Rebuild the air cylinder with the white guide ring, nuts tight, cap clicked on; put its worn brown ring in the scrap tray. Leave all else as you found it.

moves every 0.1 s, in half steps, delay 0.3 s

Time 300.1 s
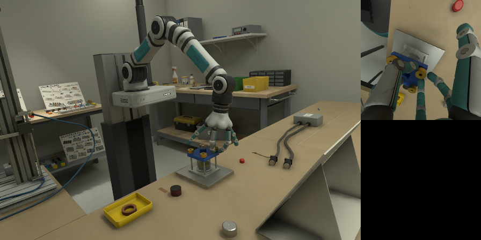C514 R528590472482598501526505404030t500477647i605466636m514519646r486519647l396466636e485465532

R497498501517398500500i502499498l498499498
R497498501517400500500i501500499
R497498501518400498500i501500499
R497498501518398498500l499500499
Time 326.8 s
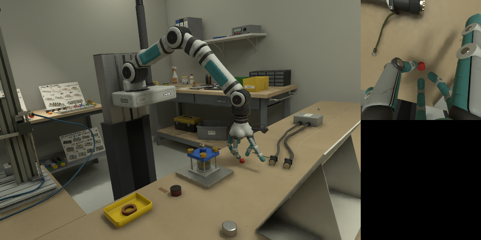C514 R560610495500600500402500481033t500475647i613463629m515520647r486520646l387463629e500477539

Rt500506499m496495499r503495499
Rt500506500m496495500r503495500
R497498501m497495500r503496500
Rt500501500m499498500r501500500
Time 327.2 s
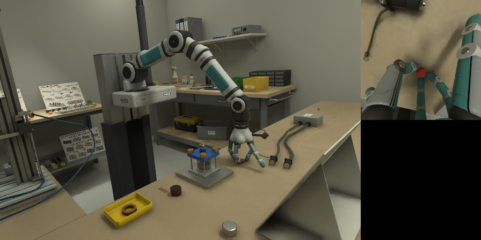C514 R560615495500600500402500481025t500480647i613463629m512516647r487518647l387463629e502481538

R497496501t500513492i498501502m493490492r507491493l501501501
R497480501t500524482i495502504m486481484r513482486l504502504
R494458498t500532475i493502506m482475478r517477480l506502506
R476434489t500530477i494502505m483476480r516477481l506502505
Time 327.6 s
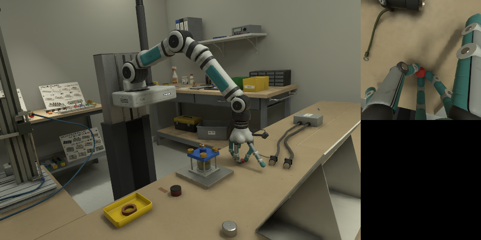C514 R560615495500600500402500481019t500483648i613463629m510514648r489515648l387463629e501480538

R456418481i494502505l506502505
R438414473i494502505l506502505
R425420466i494502504l506502505
R415428460i494502504m483477480
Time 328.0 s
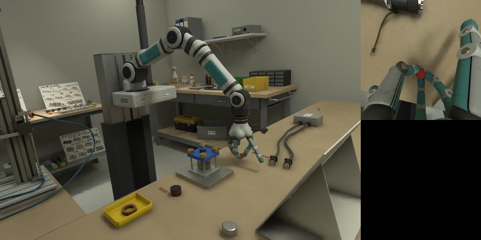C514 R558607494500600500402500481015t500486645i607465634m509513646r490514646l393465634e499474539

R409434458
R407442457t500528478i494502503r516476480
R407448457
R414456462i495502503
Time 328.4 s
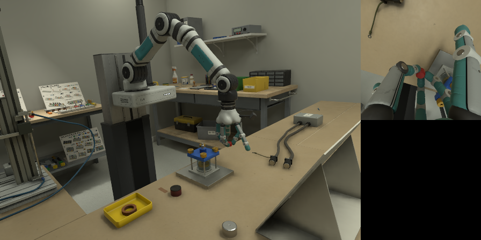C514 R543590487501600500402501481015t500486646i599468640m509513646r490514646l399467639e487459539

R425466466i495502503
R443480475
R461490484
R481496493
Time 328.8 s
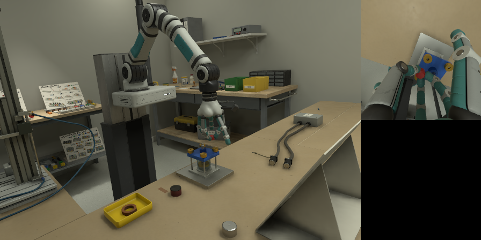C514 R524578477501600500402501481015t500486645i594470643m509513646r490514646l400468640e475450538

R492498497
R498500499
hold
hold
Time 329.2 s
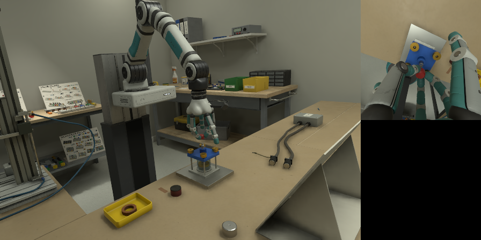C514 R515576473500600500402500481015t500486645i590471645m509513646r490514646l400468640e470448537

hold
R501508498
R503518497
R503524497
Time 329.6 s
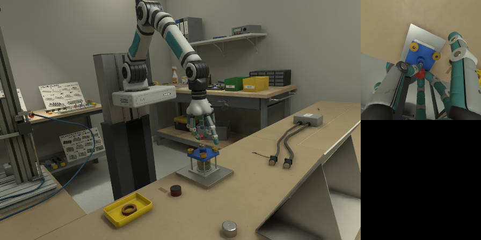C514 R515576473500600500402500481015t500486645i590471645m509513646r490514646l400468640e470448537

R501526498
R498524499
R497522501
R497514501
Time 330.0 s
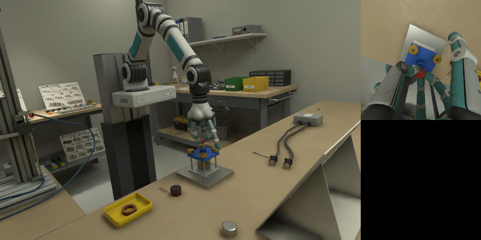C514 R516580472500600500402500481015t500486645i590471645m509513646r490514646l400468640e472450535

Rt500527480r517476480
R497512501
hold
R497510501
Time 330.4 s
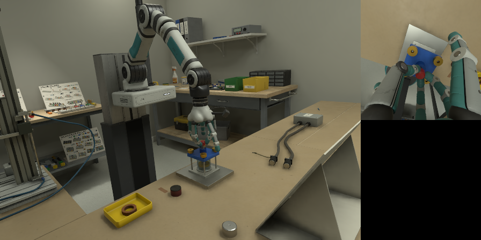C514 R516583472500600500402500481015t500486645i590471645m508513646r489514646l400468640e472452534

R497502501
R497494501
R497490501
R497488501
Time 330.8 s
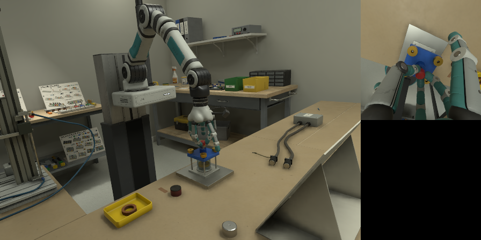C514 R516583472500600500402500481015t500486645i590471645m509512646r489514646l400468640e472452534

hold
hold
R498498499
R498502499t500522486m487483487r514482486
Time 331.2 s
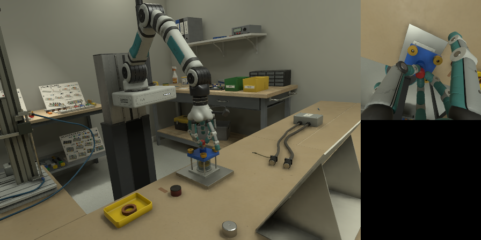C514 R516582472500600500402500481015t500485645i590471645m509512646r489514646l400468640e472451535

Rt500508496m495494496r505493496
R499500502t500499500m501500500r500501500
hold
Rt500500499m500500499r500500499
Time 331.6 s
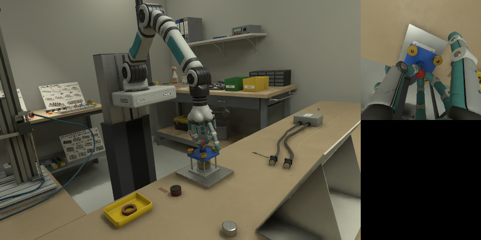C514 R516582472500600500402500481016t500485646i590471645m509512646r489514646l400468640e472451534

Rt500500499m500500499r500500499
Rt500498499m501502499r499502499
Rt500493500i508497496m505507500r496506500l496499497
Rt500488500i513496492m508510500r493510500l494498495
Rt500491501i516495489m506508501r495507501l491497492
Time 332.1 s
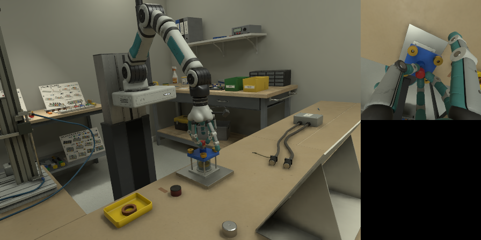C514 R516582472500600500402500481020t500482646i590471645m510514646r488516646l400468640e472451534

Ri513495490r498503501l492497494
Ri511496491m501501501l493497494
R498496499t500497500m502502500r499502500l495498496
R498480499t500494500m504505500r497505500
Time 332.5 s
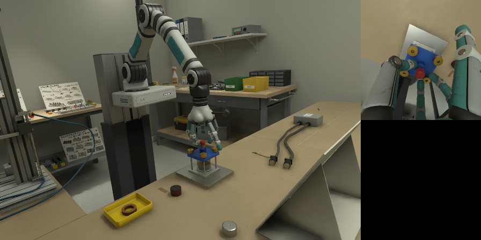C514 R516582472500600500402500481041t500472646i603467637m517523646r482524646l394466635e472451534

R497462501t500491500i502499498m505507500r495507500l499500499
R493444506
R488432508i501500499r498503500
R484422513t500499500l498499498
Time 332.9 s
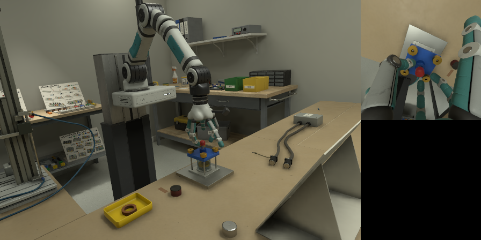C514 R516580472500600500402500481049t500467646i611464630m519526646r481526646l387463629e472451535

R481420516l497499497
R481422516
R481430516l499500499
R487446512l499500499
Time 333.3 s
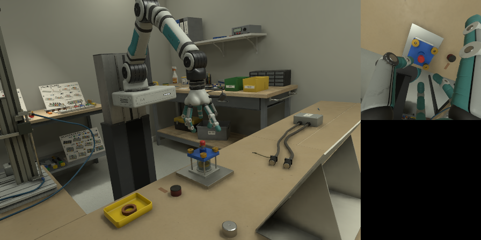C514 R514565474500600500402500481060t500462646i612463629m522530647r478530646l389464631e467443541

R491464507
R494482504
hold
hold
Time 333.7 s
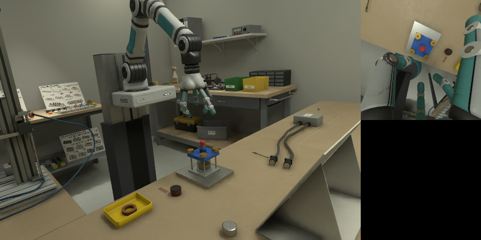C514 R511551477500600500402500481060t500462646i613463629m522531647r478530646l389464631e461436549

hold
hold
hold
hold
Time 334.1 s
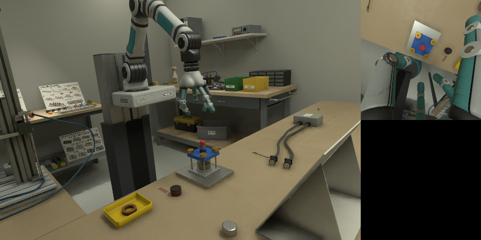C514 R510550477500600500402500481060t500462646i613463629m522531647r478530646l389464631e460436550

hold
hold
hold
hold
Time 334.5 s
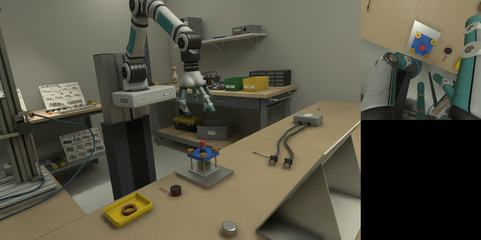C514 R510550477500600500402500481060t500462646i613463629m522531647r478530646l389464631e461436550

hold
hold
hold
hold
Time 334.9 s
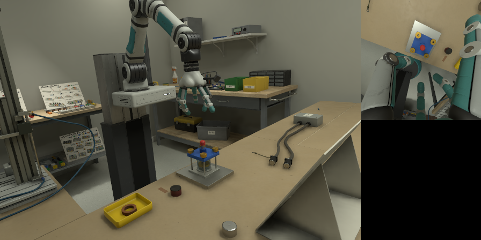C514 R510550477500600500402500481060t500462646i613463629m522531647r478530646l389464631e461436550

done
